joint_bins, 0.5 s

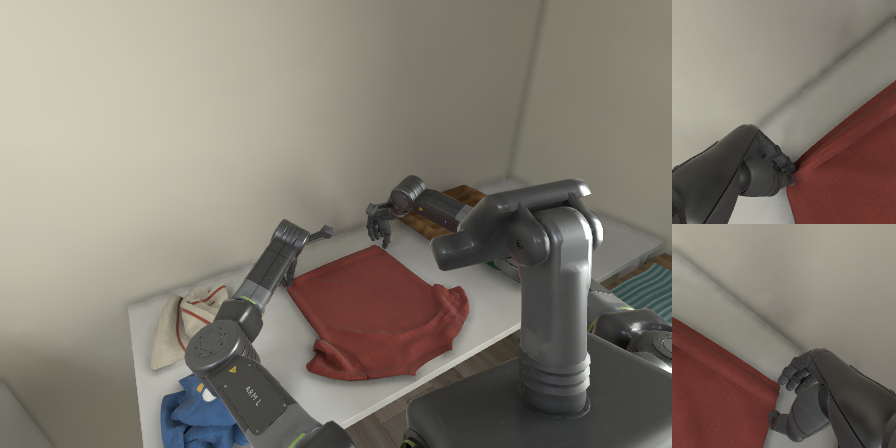R joints 101 15 -67 47 -122 67 -159, 785 -136 43, -1 0 -100, 99 15 -1, 36, tips 15 22 124, 21 72 125, 4 72 125, -12 72 122, -28 74 109. L joints 99 24 -74 66 50 -74 50, 745 157 21, 0 0 -100, -99 -14 0, 0, tips 15 -40 126, 22 -53 126, 2 -48 124, -13 -47 122, -27 -49 109. Torso joints 114. Base. Camera -69 292 675, 81 -28 -51, -35 -93 -5

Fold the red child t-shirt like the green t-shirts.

135 143 132 163 138 146 128 94 128 128 128 128 128 128 128 128 128 128 128 128 128 128 128 128 128 128 128 128 128 128 0 128 128 128 128 128 128 128 128 128 128 128 128 128 128 128 128 128 128 128
